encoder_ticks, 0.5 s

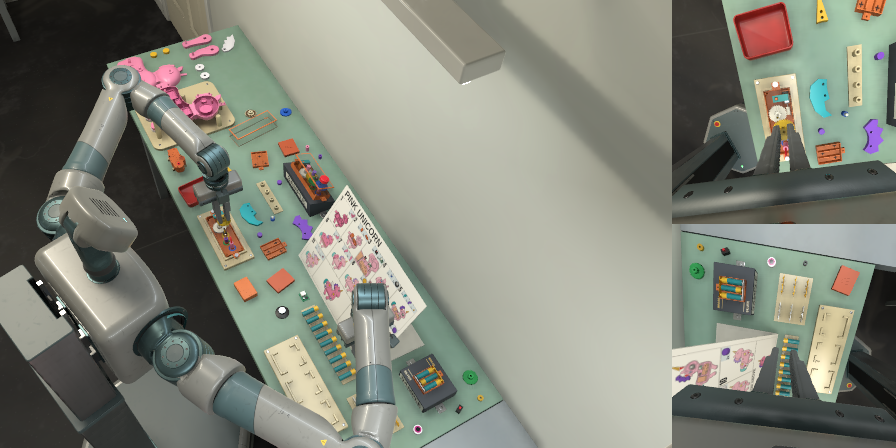R joints 104 78 -94 126 -82 96 -27, 436 -428 968, 0 0 -100, -97 26 0, 21. L joints 99 42 -102 130 91 -82 -17, 459 169 899, 0 1 -100, 97 -26 0, 13. Torso joints 645. Base. Camera -102 -816 2421, 42 40 -81, 72 -69 4
3234,2941,979,3483,1115,3144,1738,21,3179,2520,888,3528,3088,1120,1850,13,645,0,0,2048

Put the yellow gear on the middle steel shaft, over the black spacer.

3234,2942,979,3483,1115,3143,1738,21,3157,2514,880,3534,3063,1131,1866,0,645,0,0,2048
